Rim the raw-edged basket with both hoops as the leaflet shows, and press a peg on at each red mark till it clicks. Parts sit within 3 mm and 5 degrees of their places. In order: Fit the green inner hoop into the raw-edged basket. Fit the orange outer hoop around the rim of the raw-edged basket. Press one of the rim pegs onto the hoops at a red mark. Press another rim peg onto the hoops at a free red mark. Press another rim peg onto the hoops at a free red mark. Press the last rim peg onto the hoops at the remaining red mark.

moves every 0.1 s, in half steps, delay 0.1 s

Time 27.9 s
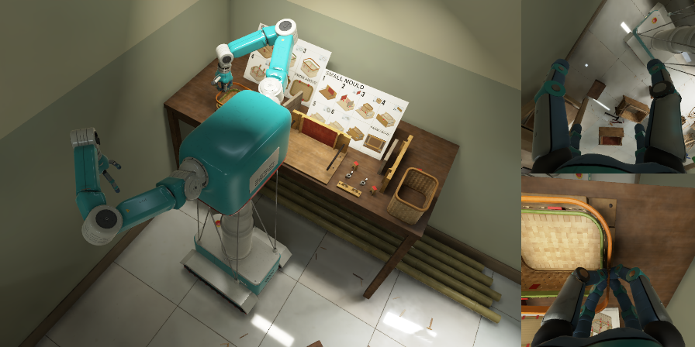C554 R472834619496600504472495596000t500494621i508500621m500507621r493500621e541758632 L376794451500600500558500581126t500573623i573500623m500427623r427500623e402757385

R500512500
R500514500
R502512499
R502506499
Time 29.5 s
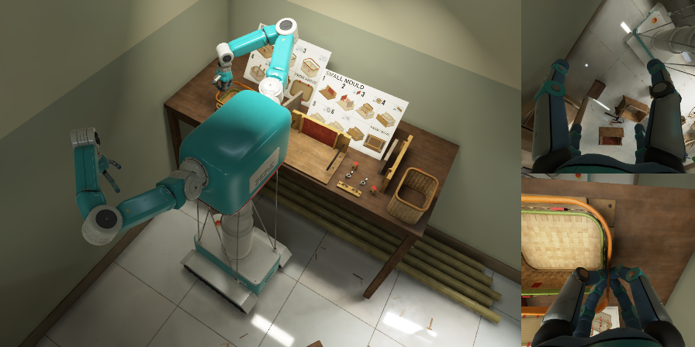C554 R472831618496600504473494596000t500494621i508500621m500507621r493500621e542757632 L376794451500600500558500581126t500573623i573500623m500427623r427500623e402757385

R500500500i460501450r540501450
R500506500t500530469i460501449r540501450
R500514500503502501500i460501449m500459447r540501450
R502516499i460501449r540501450
R502516499i460501449r540501449
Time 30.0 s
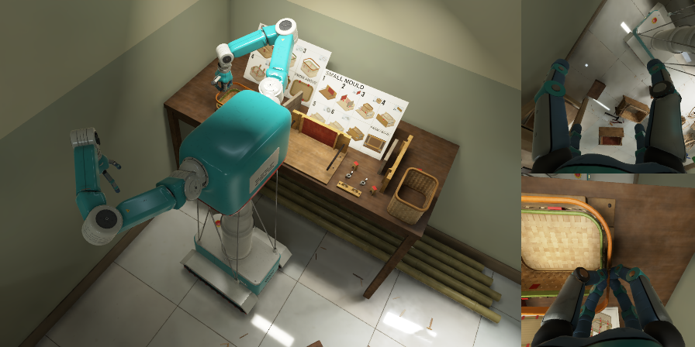C554 R471833619495600505473494596000t500494621i508500621m500507621r493500621e542758632 L376794451500600500558500581126t500573623i573500623m500427623r427500623e402757385

R502516499i460501449r540501449
R502514499i460501449r540501449
Ri460501449r540501449
R499500498i460501449r540501449
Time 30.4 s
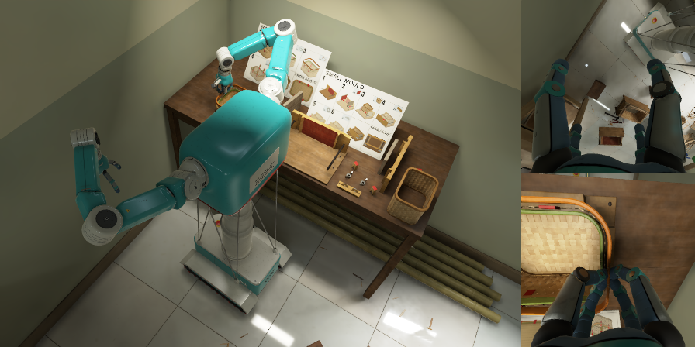C554 R472836619495600506473493596000t500494621i508500621m500507621r493500621e541759632 L376794451500600500558500581126t500573623i573500623m500427623r427500623e402757385

Ri460501449r540501449
Ri460501449r540501449
R500496500i460501449r540501449
R502484499i460501449r540501449
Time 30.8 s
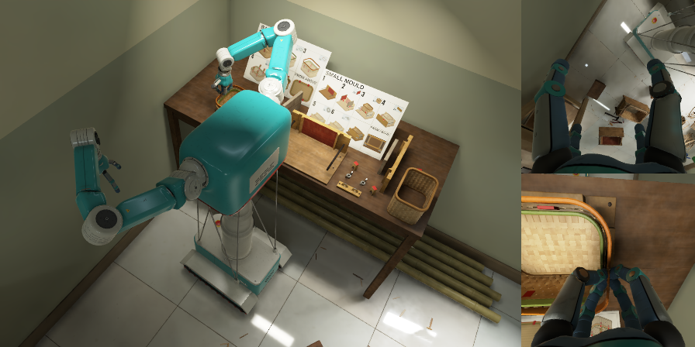C554 R472837618495600506473493596000t500494621i508500621m500507621r493500621e541759633 L376794451500600500558500581126t500573623i573500623m500427623r427500623e402757385

R502470499i460501449r540501449
R502466499i460501449r540501450
R502472499i460501449r540501450
R502482499i460501449r540501450
